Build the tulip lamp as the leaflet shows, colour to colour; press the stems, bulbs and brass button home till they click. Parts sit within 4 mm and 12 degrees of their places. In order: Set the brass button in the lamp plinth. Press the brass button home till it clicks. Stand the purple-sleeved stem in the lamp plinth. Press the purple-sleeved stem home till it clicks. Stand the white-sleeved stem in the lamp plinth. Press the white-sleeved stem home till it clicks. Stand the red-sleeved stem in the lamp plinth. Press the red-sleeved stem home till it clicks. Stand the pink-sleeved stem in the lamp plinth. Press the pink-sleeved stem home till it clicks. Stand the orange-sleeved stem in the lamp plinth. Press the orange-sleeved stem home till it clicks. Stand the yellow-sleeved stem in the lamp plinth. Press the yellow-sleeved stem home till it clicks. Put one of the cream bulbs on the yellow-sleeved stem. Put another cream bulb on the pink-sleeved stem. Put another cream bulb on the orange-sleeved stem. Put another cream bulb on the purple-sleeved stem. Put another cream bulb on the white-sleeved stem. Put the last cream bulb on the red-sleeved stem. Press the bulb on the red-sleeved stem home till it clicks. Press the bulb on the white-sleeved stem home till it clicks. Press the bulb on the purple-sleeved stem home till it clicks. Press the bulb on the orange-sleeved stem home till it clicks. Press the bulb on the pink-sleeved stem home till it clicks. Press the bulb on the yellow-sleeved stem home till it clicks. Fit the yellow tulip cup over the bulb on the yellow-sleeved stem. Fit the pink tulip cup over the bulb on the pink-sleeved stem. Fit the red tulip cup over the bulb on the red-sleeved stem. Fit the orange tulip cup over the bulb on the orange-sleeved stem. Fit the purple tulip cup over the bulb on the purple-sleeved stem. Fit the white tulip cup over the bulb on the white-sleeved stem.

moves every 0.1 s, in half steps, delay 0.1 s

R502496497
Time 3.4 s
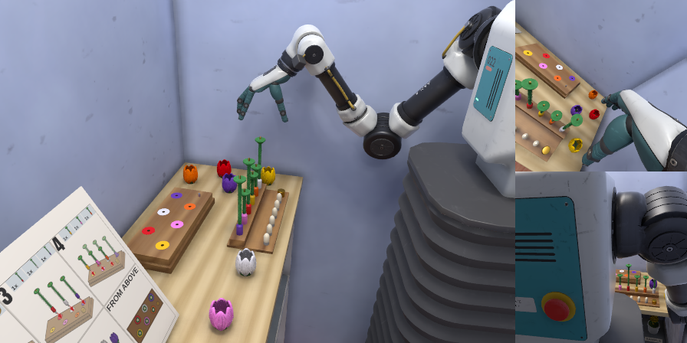C529 R508593494500600500401500511096t515488623i521606624m504606625r487607622l472604602e587601484

hold
Ri501500500r500489501l500498501
Ri502500500m501500500r500458494l502476507
Rm502500500r502436467l506446496
Rm502500500r503448447l507438468
Ri501500500r502475456l504462454
Rl502488462
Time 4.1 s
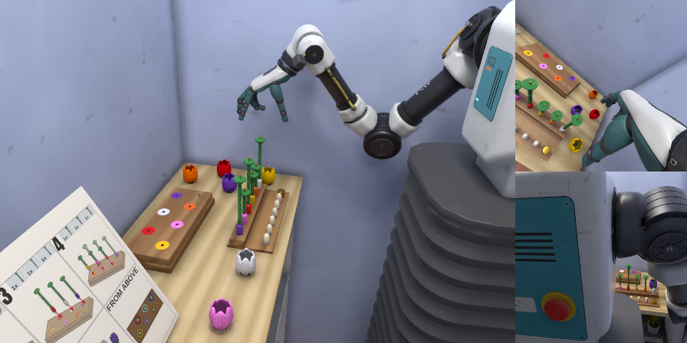C529 R508593494500600500401500511096t515488623i523606624m506606625r489543592l477551598e587601484

Rl500500484
Rr500501495l501500495
B501503499
B503513498
Rl500500499 B505525496
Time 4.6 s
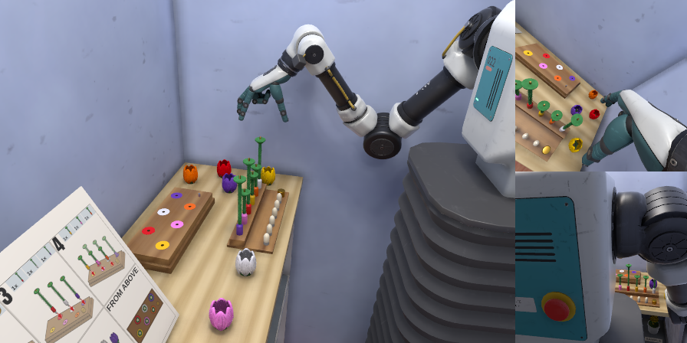C529 R508593494500600500401500511096t515488623i524605624m506606625r490540567l479539561e587601484

B507538493
R495494484 B510547491
B512555490
B513561489
B513564489
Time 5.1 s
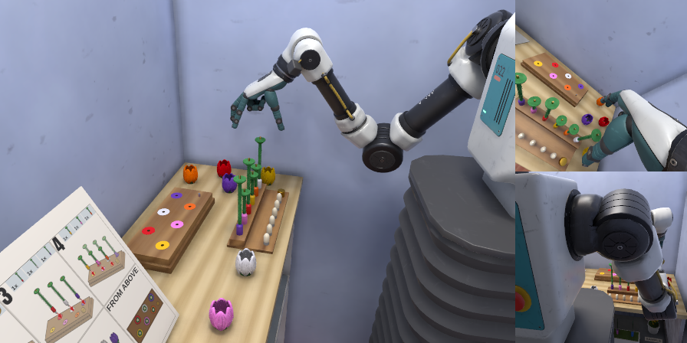C529 R504593476500600500401500514096t515488623i524605624m506606625r490540566l479539560e581601463

B513563489
B512560489
B511554490
B509546491
B507536493
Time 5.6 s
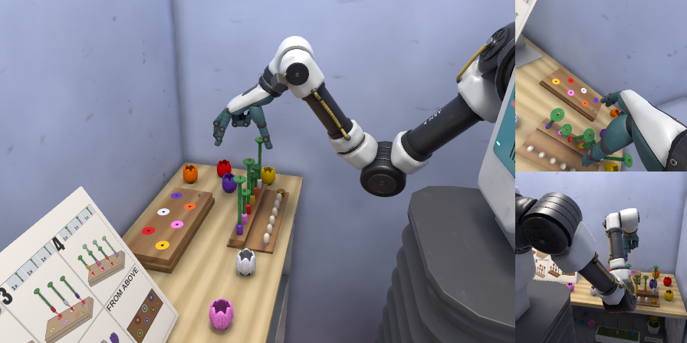C529 R496593449500600500402500518096t515488623i524605624m506606625r490540566l479539560e574600435

B505524496
B503512498
hold
hold
hold
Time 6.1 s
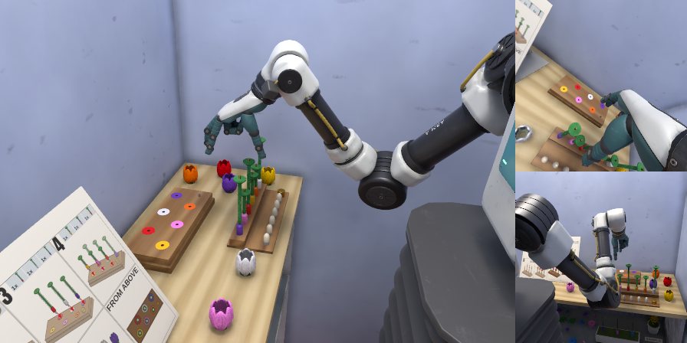C529 R493593440500600500402500519096t515488623i524605624m506606625r490540566l479539560e572600425

hold
hold
hold
hold
hold
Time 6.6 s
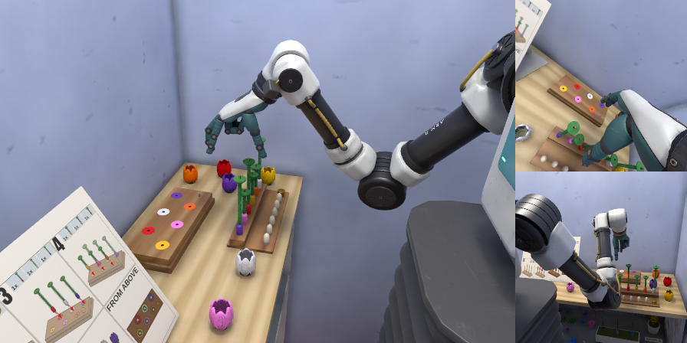C529 R493593440500600500402500519096t515488623i524605624m506606625r490540566l479539560e571601424

hold
hold
R506490502t500508501i500489501m500492500
R511482505499500504500t500512501i500485501m500488500
R521468518500498507500t500513501i500487500m500488500
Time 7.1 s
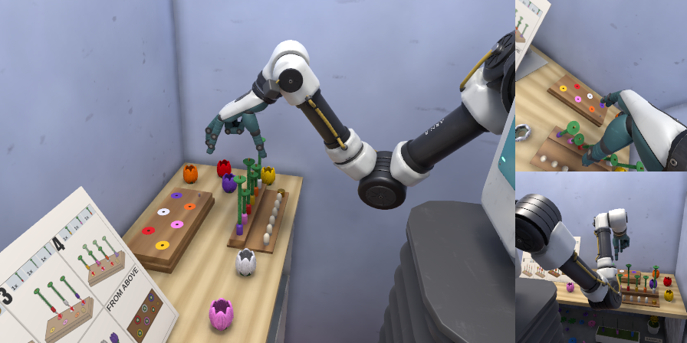C529 R493593441500600500402500519096t515489623i524603625m506605625r490540566l479539560e571600425

R531458528498498509500t500512500i500489500m500488500
R536452532498498509500t500513500i500488500m500488500
R536454529498498509500t500513500i500487500m500488500
R526462519500498507500t500512500i500489500m500488500
R516472509499500504500t500509500i500495500m500490500
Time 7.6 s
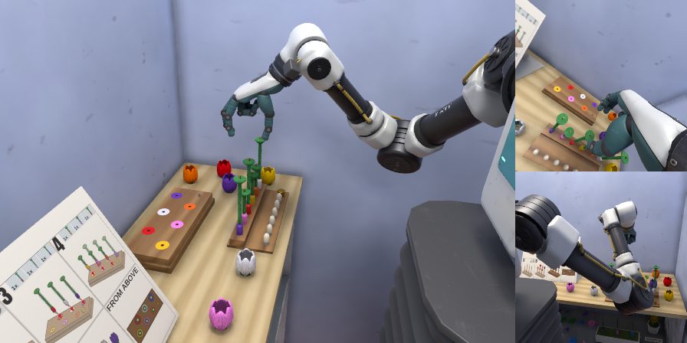C529 R500584448493600499402493518057t515510624i524580625m506584625r490540566l479539560e589588449

R504484501t500503500i500497500m500495500
Rt500502500m500497500
Rt500504499i500496499m500497499r500500499
Rt500502500i500499500m500499500r500501500
Rt500506499i500497499m500497499r500500499l500500499
